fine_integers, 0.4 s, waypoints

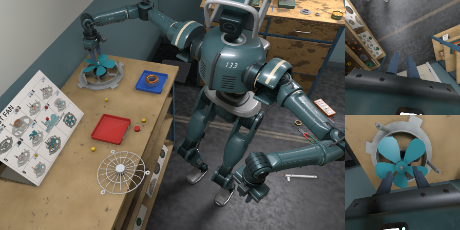R 268 -685 142, 0 1 -100, 89 45 1, 51. L 429 366 149, 0 0 -100, 20 98 0, 20. Base. Camera 903 476 1065, -48 -45 -75, -67 74 -2
26772,-68543,14159,-16401,-26778,-121,5147,42891,36568,14909,-3156,-31238,37,2000,0,0,0

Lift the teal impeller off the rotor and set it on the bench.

26563,-69239,11006,-17028,-26409,-62,5147,42897,36572,14903,-3155,-31235,34,2000,4,-5,-3
